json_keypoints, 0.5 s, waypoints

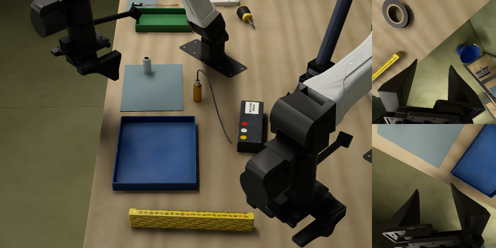R 398 -296 117, -3 2 -100, 0 100 2, 75. L 397 297 108, -8 2 -100, 6 100 1, 75. Camera 1030 696 884, -52 -59 -62, -75 66 -1
{"right": {"points": [402.2, -299.0, 236.6, 398.1, -343.9, 115.7, 398.1, -248.9, 117.7]}, "left": {"points": [406.7, 295.6, 227.3, 400.1, 344.9, 108.2, 394.0, 250.1, 107.2]}}

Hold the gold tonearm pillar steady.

{"right": {"points": [397.8, -297.6, 227.4, 386.7, -334.2, 105.9, 390.8, -248.6, 110.0]}, "left": {"points": [403.5, 280.4, 225.2, 397.8, 327.9, 106.7, 387.0, 240.7, 104.9]}}
